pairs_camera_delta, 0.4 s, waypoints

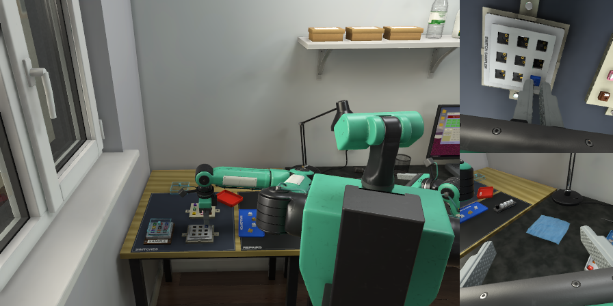R 600 114 1362, -58 -2 81, 74 -44 51, 110. L -95 275 1500, 1 91 41, -2 -41 91, 9. Base. Camera 924, -1 -91 -42

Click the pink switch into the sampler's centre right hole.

R: position x=+0 y=+0 z=+0 | L: position x=-13 y=-38 z=+50 rotation rx=+0.0 ry=+0.0 rz=+0.0 grip=+1 | base forward=+0 left=+0 turn_left=+0.0
